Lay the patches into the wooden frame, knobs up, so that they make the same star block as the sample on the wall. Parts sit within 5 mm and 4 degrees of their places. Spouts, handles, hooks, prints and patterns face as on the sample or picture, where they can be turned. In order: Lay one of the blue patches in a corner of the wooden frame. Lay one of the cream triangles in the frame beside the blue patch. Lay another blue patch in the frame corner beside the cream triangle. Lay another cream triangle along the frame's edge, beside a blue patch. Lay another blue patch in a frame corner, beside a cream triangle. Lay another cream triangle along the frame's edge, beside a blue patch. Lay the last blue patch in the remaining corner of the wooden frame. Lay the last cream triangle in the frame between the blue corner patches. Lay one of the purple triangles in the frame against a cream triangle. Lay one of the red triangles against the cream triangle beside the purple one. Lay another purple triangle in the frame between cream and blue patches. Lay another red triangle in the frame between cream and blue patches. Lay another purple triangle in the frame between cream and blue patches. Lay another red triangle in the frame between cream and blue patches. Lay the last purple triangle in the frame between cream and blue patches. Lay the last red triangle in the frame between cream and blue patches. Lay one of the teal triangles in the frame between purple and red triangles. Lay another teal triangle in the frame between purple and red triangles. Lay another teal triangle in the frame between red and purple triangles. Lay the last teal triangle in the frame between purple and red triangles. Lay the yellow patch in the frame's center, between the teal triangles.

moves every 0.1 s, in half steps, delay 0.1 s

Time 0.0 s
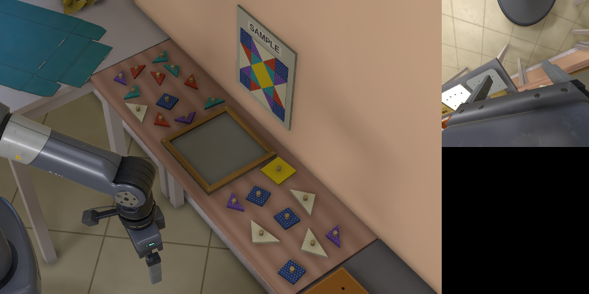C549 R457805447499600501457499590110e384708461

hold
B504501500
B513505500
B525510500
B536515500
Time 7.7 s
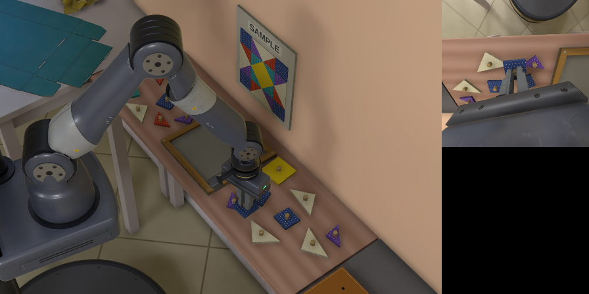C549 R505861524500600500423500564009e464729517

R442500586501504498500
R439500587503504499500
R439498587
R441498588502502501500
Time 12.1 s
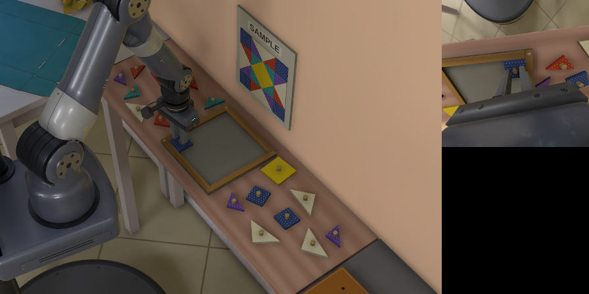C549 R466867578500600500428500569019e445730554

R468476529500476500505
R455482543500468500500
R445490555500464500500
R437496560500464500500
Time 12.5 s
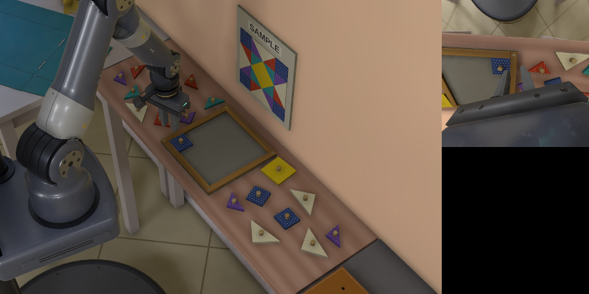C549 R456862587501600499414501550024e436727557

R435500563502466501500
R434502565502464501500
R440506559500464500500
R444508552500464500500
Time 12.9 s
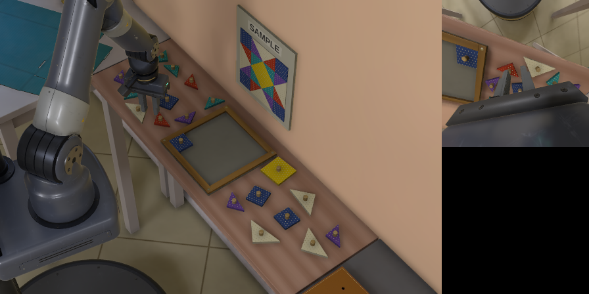C549 R443863601501600499403501525024e427729565

R455508543502468501500
R470508529501474503500
R483506516501482503500
hold
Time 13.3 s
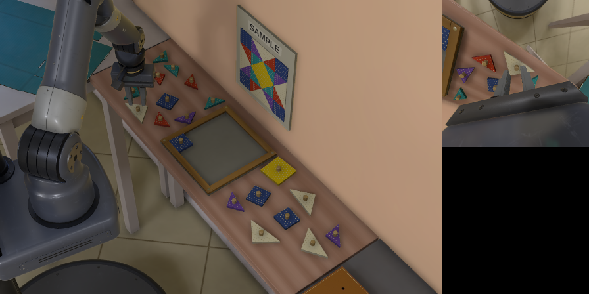C549 R436864608500600500400500506024e424732569

hold
hold
R501514498
R502528497
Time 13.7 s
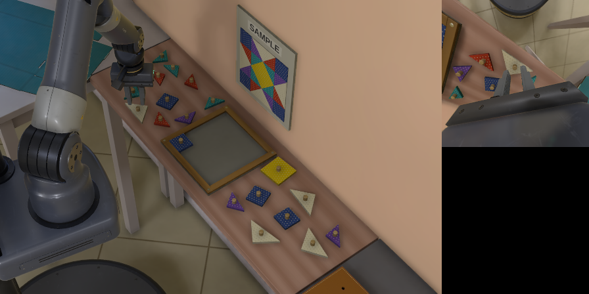C549 R435865609500600500400500505024e423732569

R502530497
R501524498501500498476
R500514500
hold
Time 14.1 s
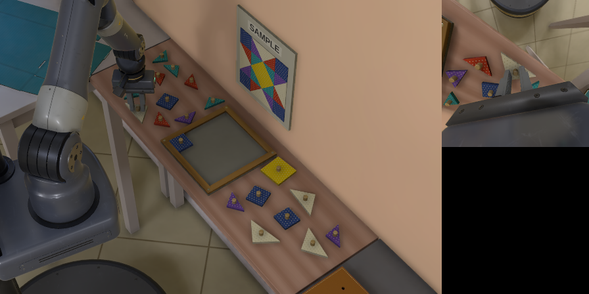C549 R436871608500600500400500505011e425737573

R499500497
hold
hold
R501482498
R502464497
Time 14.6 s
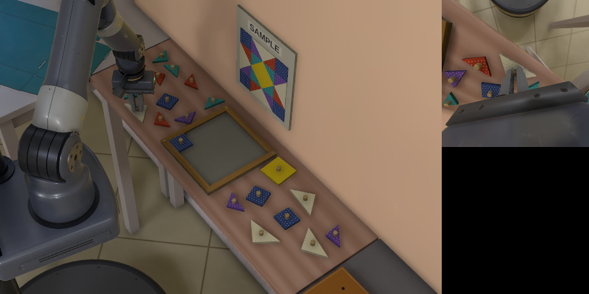C549 R436871608500600500400500505009e424736572

R506458494500508500500
R512464491500520500500
R524472489500530500500
R533482485499534502500
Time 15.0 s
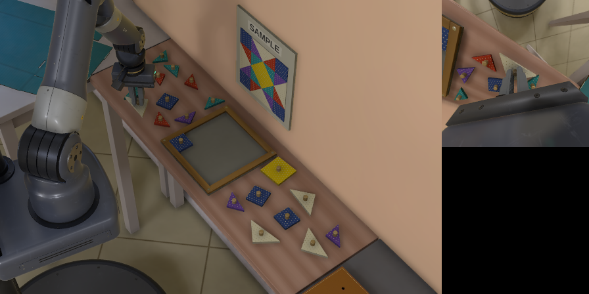C549 R437864608500600500401500512009e424731568

R537490483500536500500
R538494481500538500500
R539496482500538500500
R539498482500536500500
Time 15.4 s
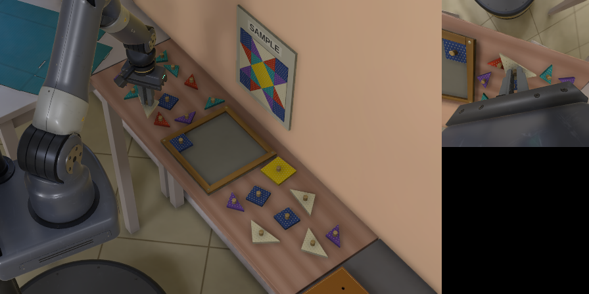C549 R445861604500600500408500539009e428730565

R538500481500536500500
R539500479500538500500
R540498480500538500500
R539498482500536500500
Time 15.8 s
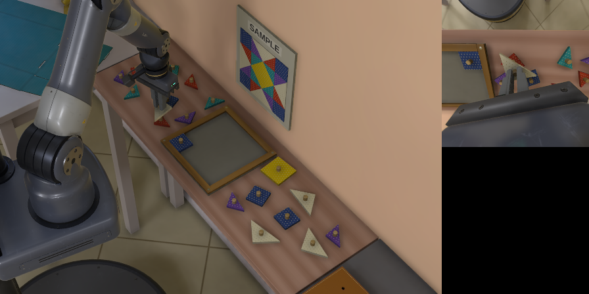C549 R453861601500600500422500563009e433730562

R539500482500536500500
R539500479500538500500
R539498479501538498500
R539498482501536498500
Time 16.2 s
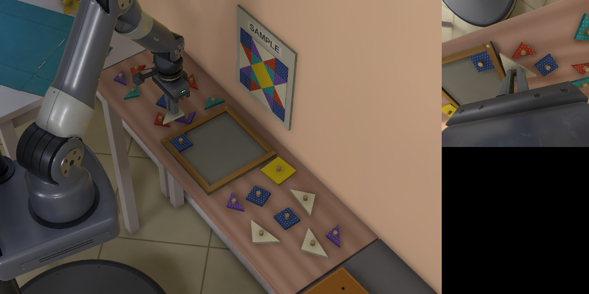C549 R463861596499600500447500585009e439730559

R539498482500536500500
R538500481500538500500
R538502481500538500500
R538504481500536500500
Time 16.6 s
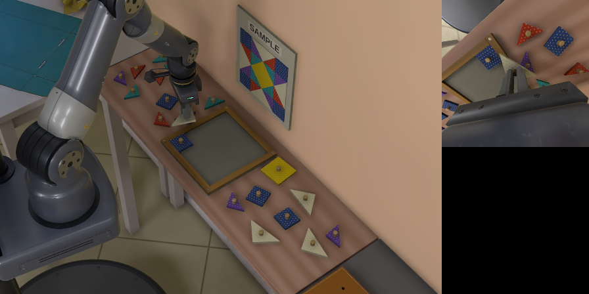C549 R471861593500600500473500596009e444732557

R537506483502536501500
R531508484503536499500
R522508488501530498500
R514506492500522500500
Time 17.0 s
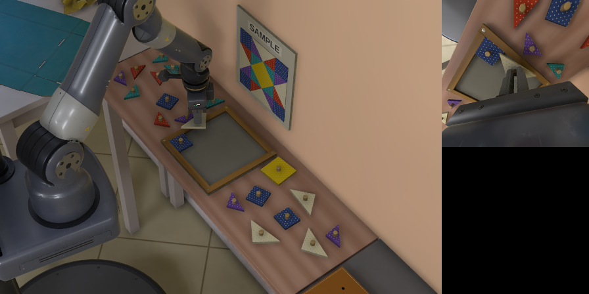C549 R478863590499600501497499600009e448733556

R507502497500512500500
R501500498500504500500
hold
R499498497500500500500
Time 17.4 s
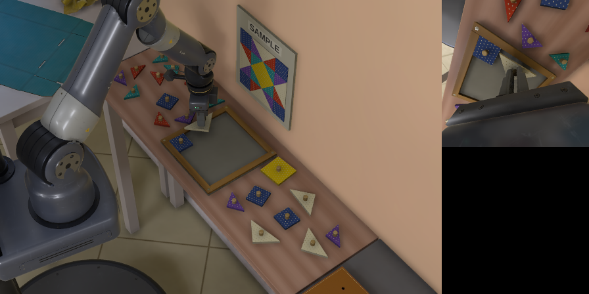C549 R480864589499600501508499600009e449734556

R499500497
R498510499
R497520501498500499500
R498520499
R498516499
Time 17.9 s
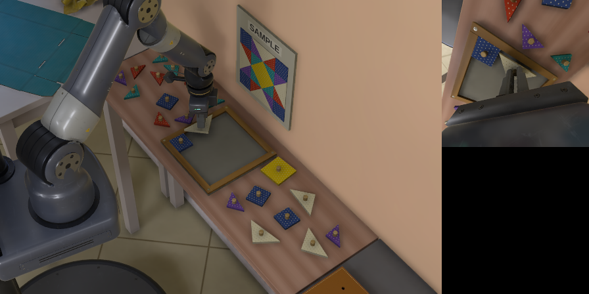C549 R480867589500600500508500600009e450736558

R499512497
R498508499
R498506499
R497504501
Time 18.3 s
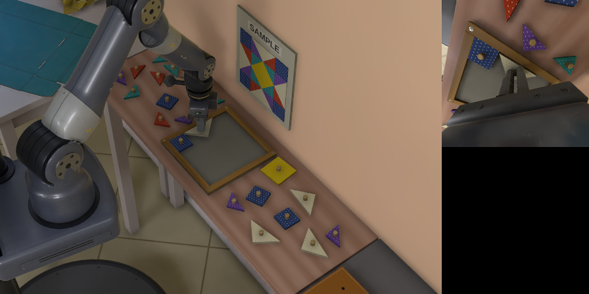C549 R480869589500600500508500600009e451738558

R497500501
hold
hold
R499500497500500500510
